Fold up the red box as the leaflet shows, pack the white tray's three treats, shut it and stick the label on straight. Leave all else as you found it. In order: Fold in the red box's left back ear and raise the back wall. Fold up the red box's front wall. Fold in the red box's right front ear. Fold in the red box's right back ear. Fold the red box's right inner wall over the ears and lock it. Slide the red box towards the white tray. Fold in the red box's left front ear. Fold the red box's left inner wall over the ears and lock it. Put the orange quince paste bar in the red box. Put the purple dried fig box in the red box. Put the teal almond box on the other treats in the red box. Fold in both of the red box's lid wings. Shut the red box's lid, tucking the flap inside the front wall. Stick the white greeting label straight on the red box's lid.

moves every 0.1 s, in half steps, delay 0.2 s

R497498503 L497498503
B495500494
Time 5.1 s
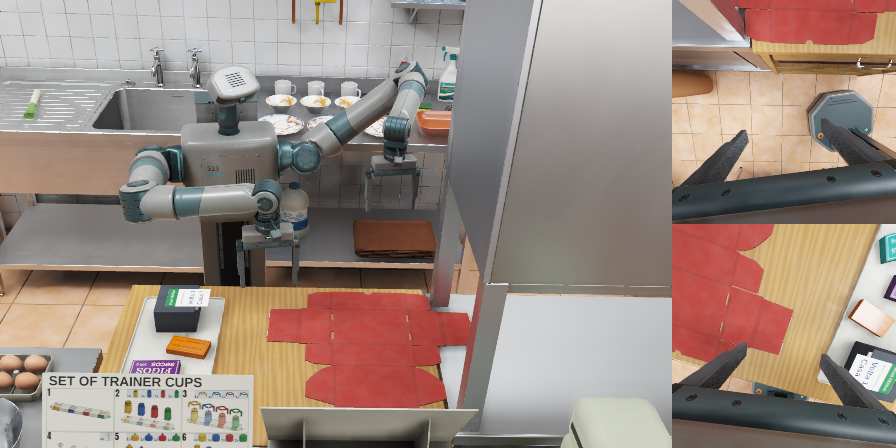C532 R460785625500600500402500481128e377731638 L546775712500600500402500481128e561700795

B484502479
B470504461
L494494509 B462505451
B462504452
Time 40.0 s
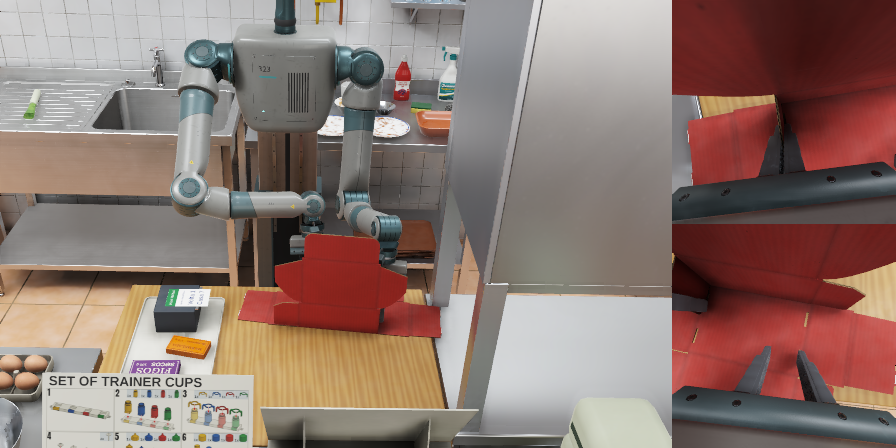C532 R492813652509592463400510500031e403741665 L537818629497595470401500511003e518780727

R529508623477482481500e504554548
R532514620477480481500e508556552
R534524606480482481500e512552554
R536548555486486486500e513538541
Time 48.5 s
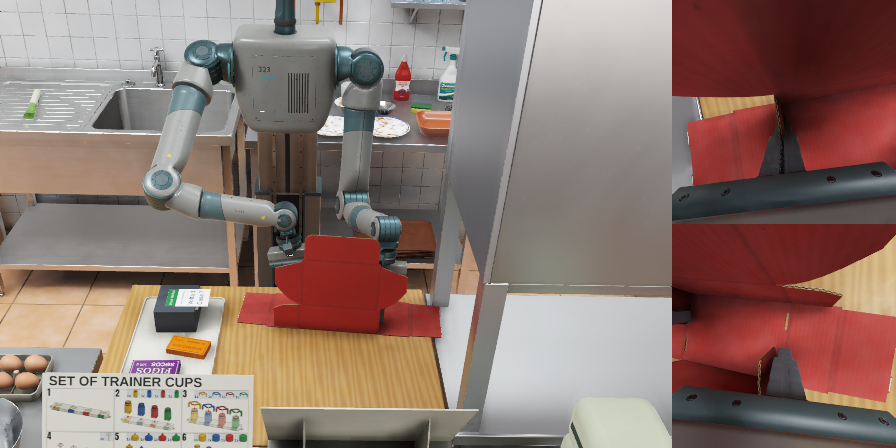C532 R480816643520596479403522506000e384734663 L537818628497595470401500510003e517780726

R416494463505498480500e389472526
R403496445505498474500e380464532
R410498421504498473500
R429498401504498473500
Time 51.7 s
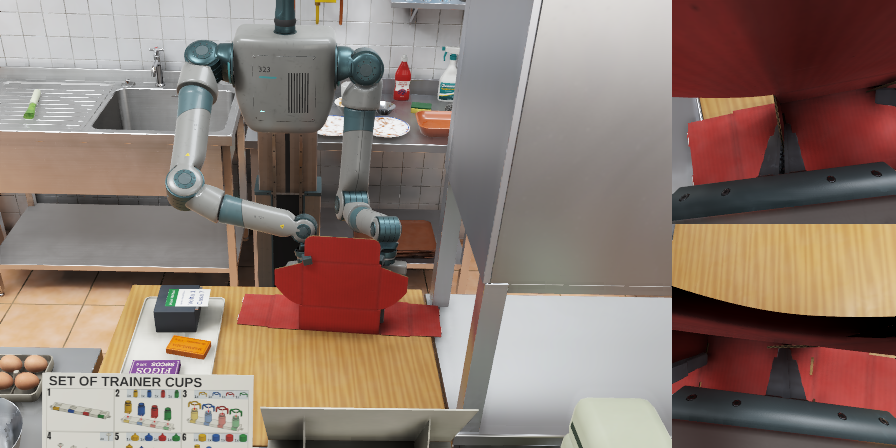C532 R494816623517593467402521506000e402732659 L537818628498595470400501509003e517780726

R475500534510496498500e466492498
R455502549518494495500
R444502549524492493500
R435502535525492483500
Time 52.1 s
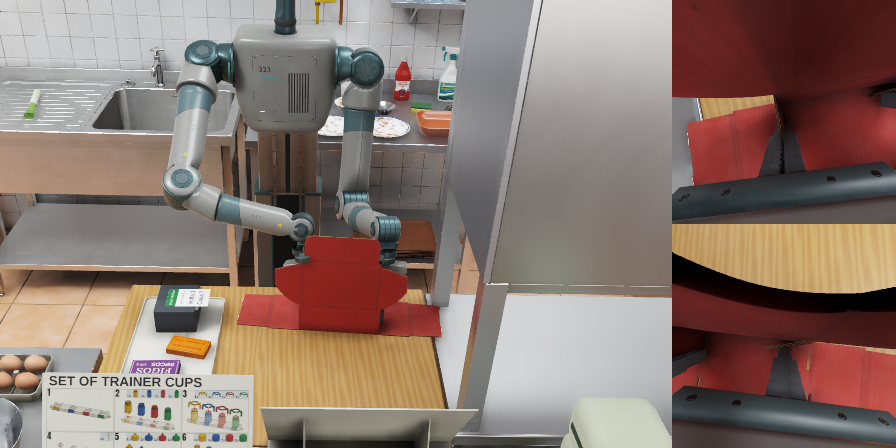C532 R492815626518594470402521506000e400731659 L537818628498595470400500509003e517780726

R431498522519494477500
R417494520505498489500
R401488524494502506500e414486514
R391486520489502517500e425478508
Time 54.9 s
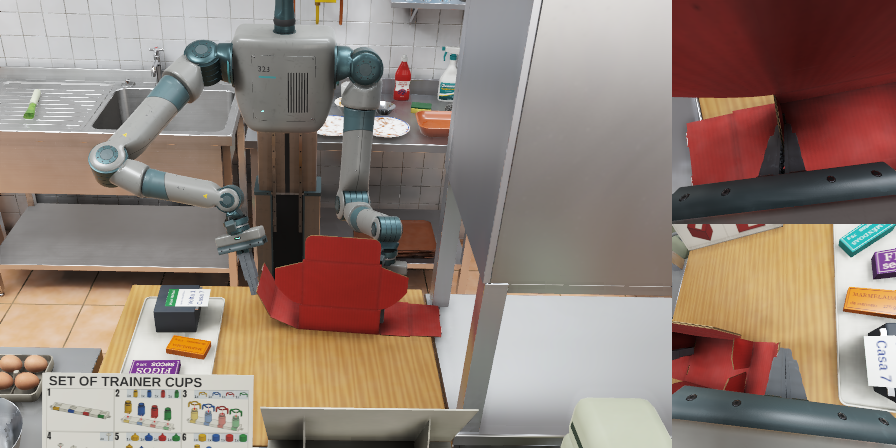C532 R453794627527587459405532505014e351721669 L537818628497595470400500510003e518780726

R566458495471506527530e622508454
R581468497472504526500e634508457
R596478501475500526520 L489520503501504499504
R593490499478500529500 L490520504
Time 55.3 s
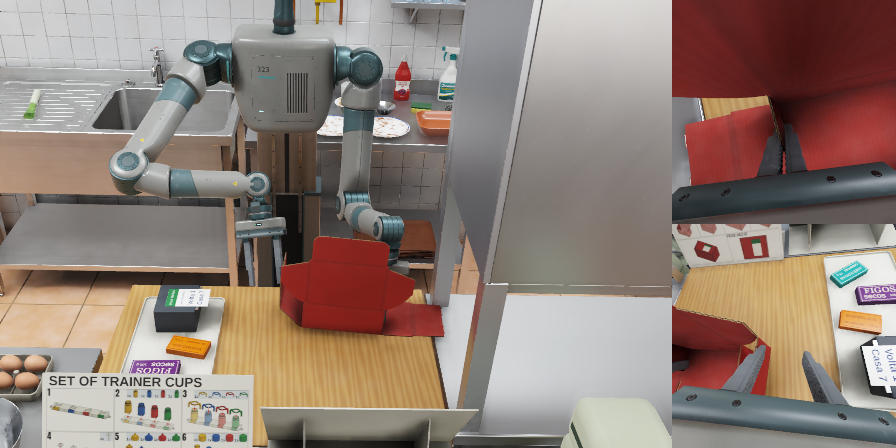C532 R459785625511582444402517507063e366721661 L538817628496595470400499509006e518780726

R569494495478502529500
R562506496479502522500
R564518498480500512500e598518503
R561532498483500506500e577524510
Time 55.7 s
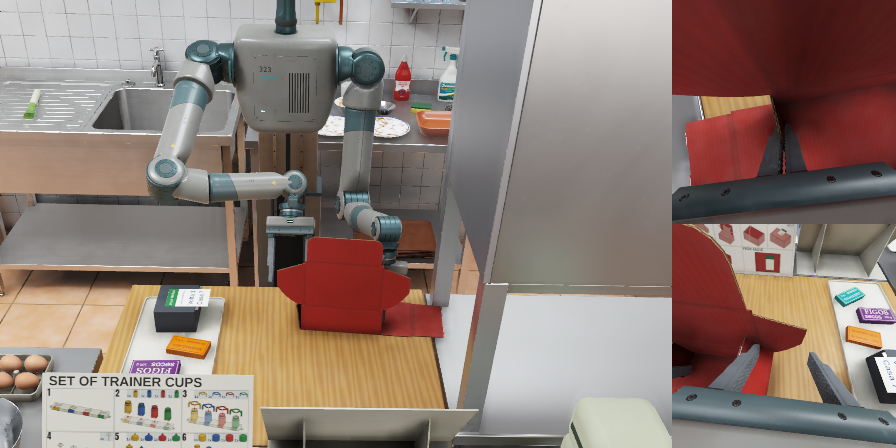C532 R475783625499575433400503505084e390723656 L537818628498595470400501509005e517780726

R549544498486498500500e558528515
R537554499489498500500e538532518
R524562501493498499507e526534519
R520566500494498500500e524534521
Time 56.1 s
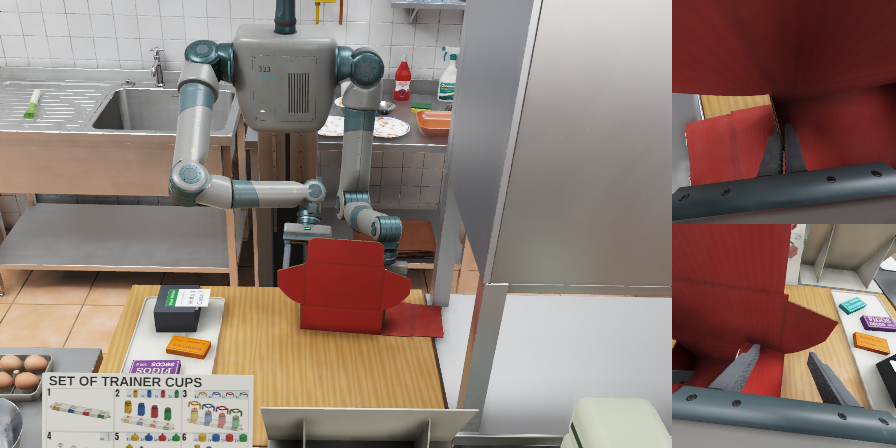C532 R484789624495567426400500506084e405727657 L537818628498595470400501509005e518780727

R517570500496500501488e522536524
R510566498497500500500e517532522
R500562500499500499476e506530520
R490554502e496524516
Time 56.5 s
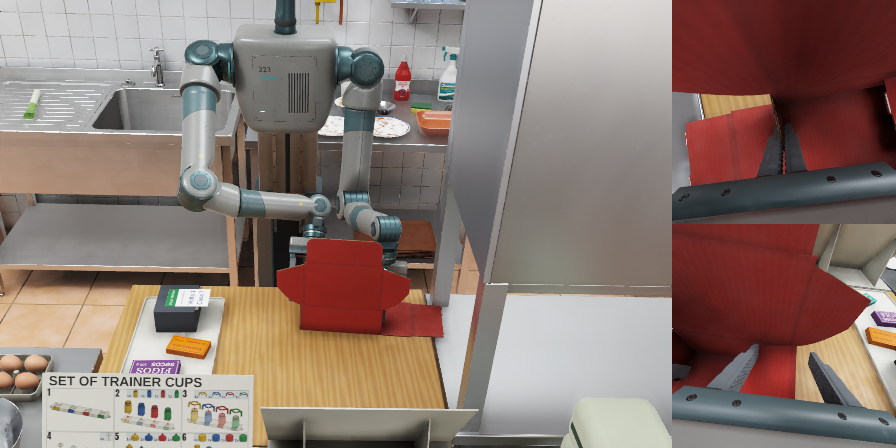C532 R487800624496564424400500506079e410733660 L537818628498595469400501509005e518780727

R482550502500498500482
R482540502
R480532500
R483522500
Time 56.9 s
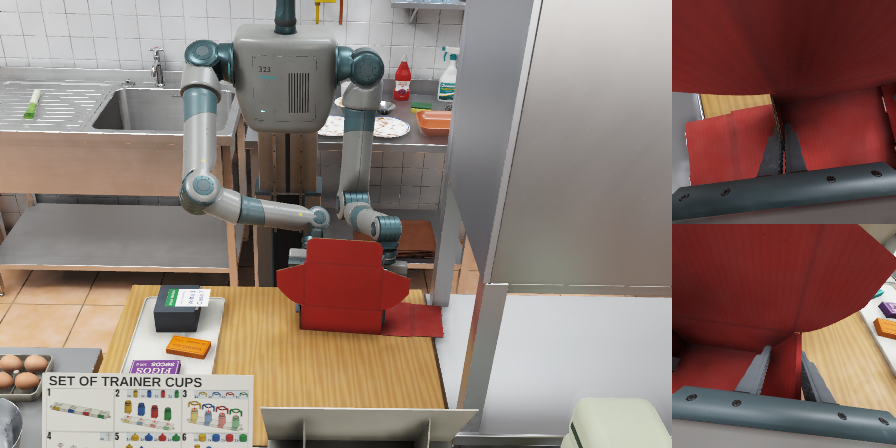C532 R486809624496564423400500505045e410738663 L537818628498595469400501509005e518780727

R483514500501500501489
R483506500
R482502499
hold
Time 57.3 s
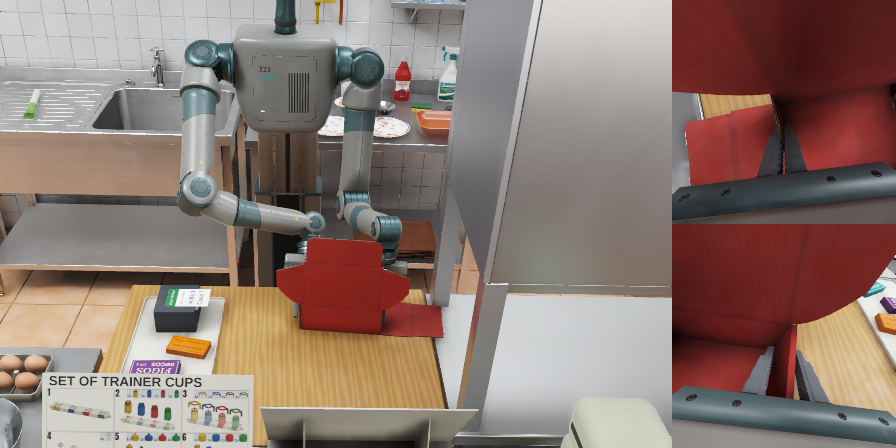C532 R484813624496564423400500505035e408740665 L537818628498595470400501509005e518780726

hold
R496498499
R496498499500502500483
hold
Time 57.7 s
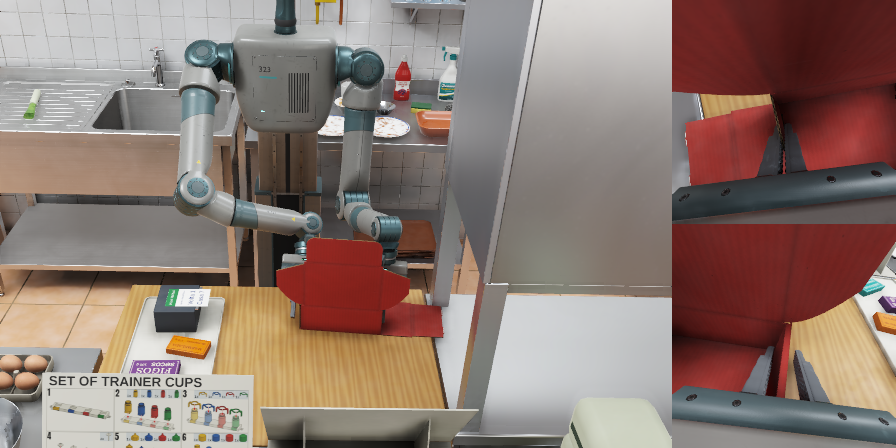C532 R482813624497565424400500505035e406740665 L537818628498595470400501509005e518780726

R494498497499502501500
hold
R497498497499500501481
hold
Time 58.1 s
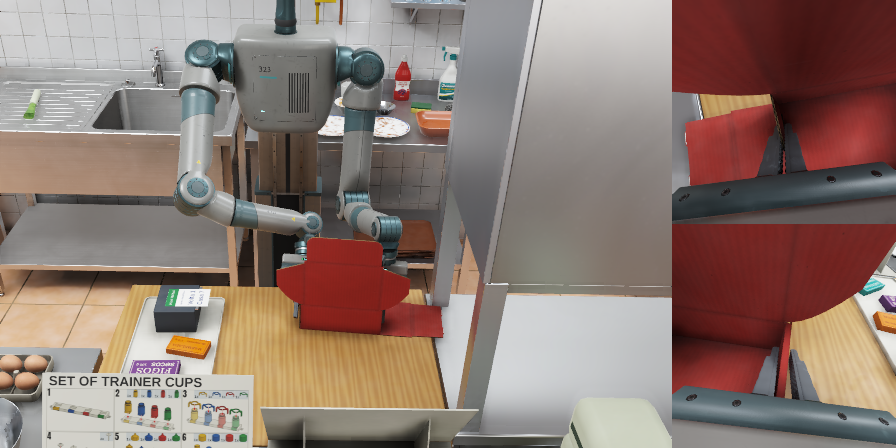C532 R482813624496565424400500505018e406740665 L537818628497595470400500509005e518780726

hold
hold
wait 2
R500502500496500499505
R503506500492500500500
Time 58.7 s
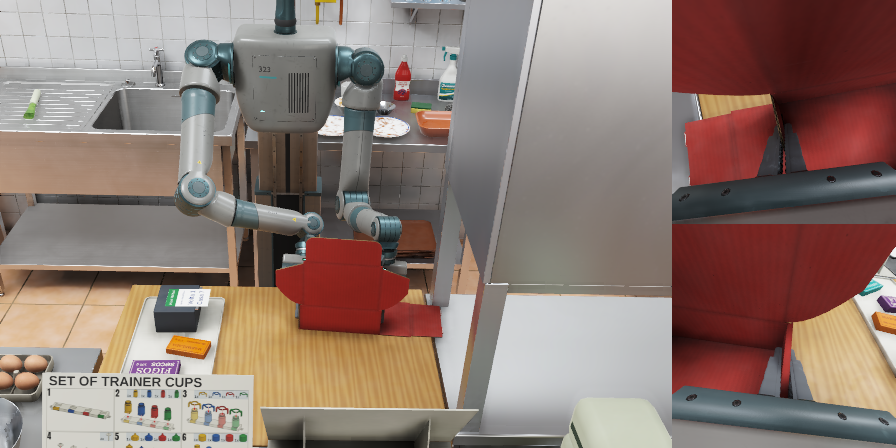C532 R482813624495565424400500506009e406740665 L537818628497595470400500509005e517780726

R504510499487500499500e517510508
R504516496484500502500
R503520494482500502500
R503524494482500502500
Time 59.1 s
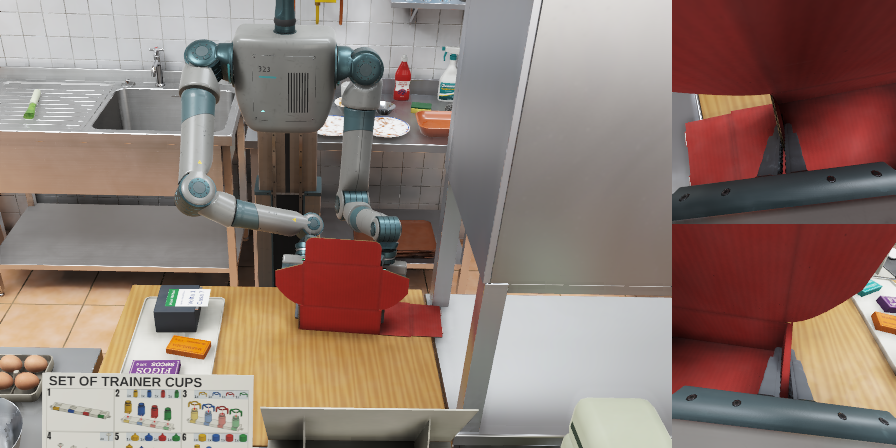C532 R482813624495563423400500506009e407740665 L537818628498595470400500509005e517780726

R503526491479500502500
R503526491476500502500
R503526491476500502500
R503526491
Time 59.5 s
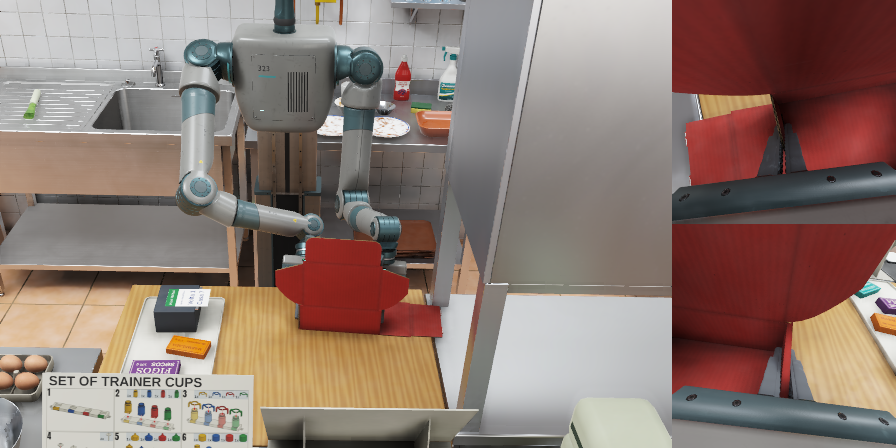C532 R482813623495562421400500506009e408740665 L537818628498595470400501509005e518780726

hold
hold
hold
hold
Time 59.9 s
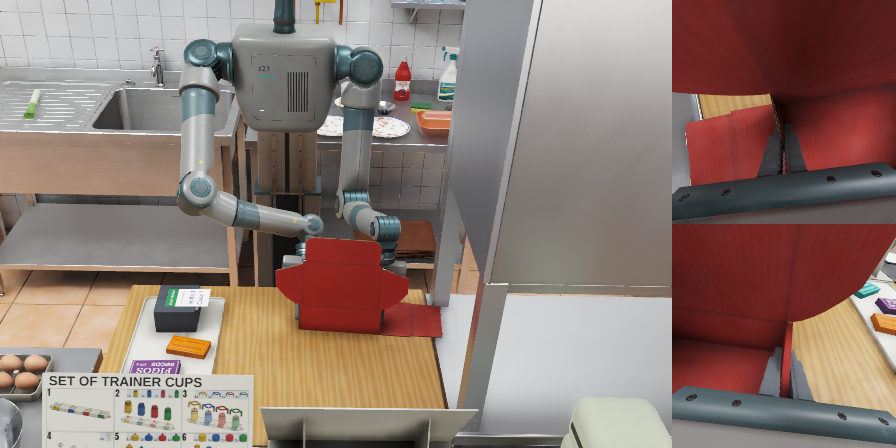C532 R482813623495561421400500506009e408741666 L537818628498595470400501509005e518780726

hold
hold
hold
R503526491476500502507
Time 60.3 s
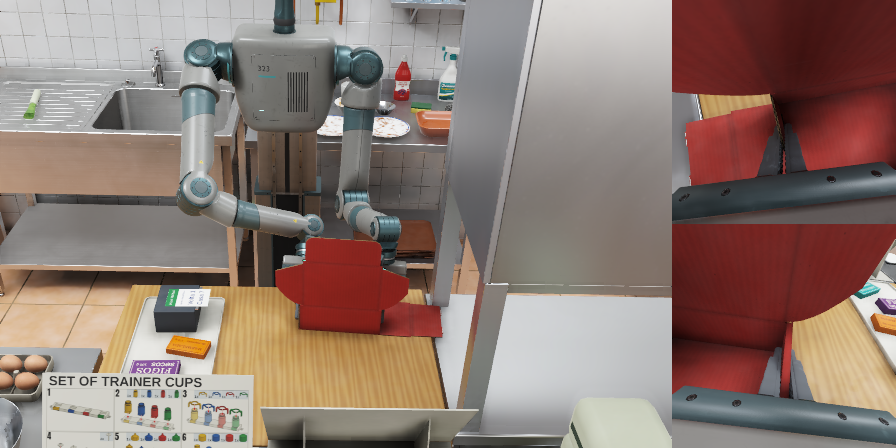C532 R482813623495561421400500506009e408741666 L537818628498595470400501509005e518780726

R503528491473500502500
R503528489470500502500
R503526489469500503500
hold
R503528489
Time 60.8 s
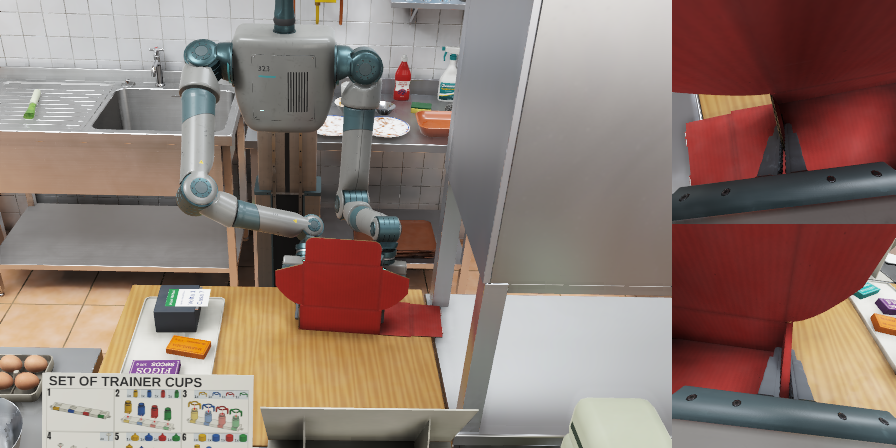C532 R482813623495561421400500506010e408741666 L537818628498595470400501509005e518780726

hold
hold
hold
hold
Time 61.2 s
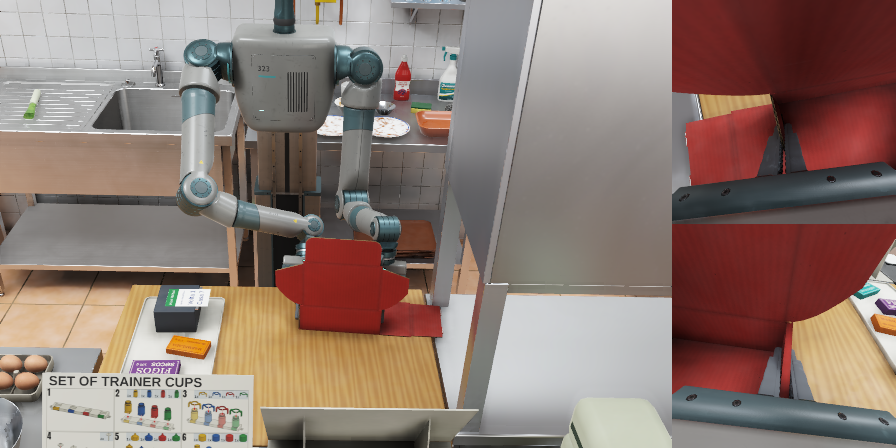C532 R482813623495561421400500506010e408741666 L537818628498595470400501509005e518780726

hold
R501530487
hold
hold
